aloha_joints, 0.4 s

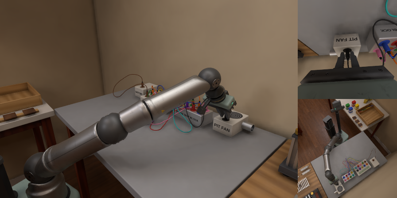R joints -106 -56 -104 41 -47 72 -17, 558 -542 86, 57 -16 -81, 27 96 0, 19. Torso joints 267. Base. Camera -239 -733 469, 75 54 -37, 57 -82 -3
[-1.850, -0.980, -1.811, 0.709, -0.823, 1.264, -0.296, 0.17, 0.267, 0.000, 0.000, 0.000]

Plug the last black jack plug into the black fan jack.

[-1.818, -0.922, -1.779, 0.688, -0.798, 1.339, -0.308, 0.17, 0.267, 0.000, 0.000, 0.000]
